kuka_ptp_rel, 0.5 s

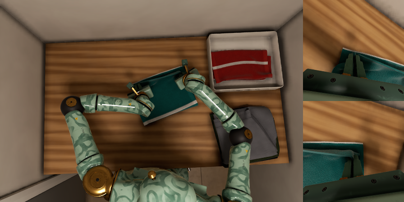R joints 78 7 -71 73 77 -87 -142, 643 31 849, 36 24 -90, 72 -68 10, 3. L joints 85 44 -97 121 74 -116 -21, 531 230 844, 52 31 -80, 61 -79 9, 6. Torso joints 261. Base. Camera 318 103 2025, 13 4 -99, 25 -97 0

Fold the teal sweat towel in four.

R: PTP_REL {A1 -1.02, A2 0.30, A3 -0.26, A4 0.18, A5 -2.54, A6 2.36, A7 -0.54}
R: GRIP(0.0)
L: PTP_REL {A1 -1.44, A2 -0.21, A3 -0.42, A4 -1.77, A5 -2.73, A6 1.32, A7 -0.64}
L: GRIP(7.0)
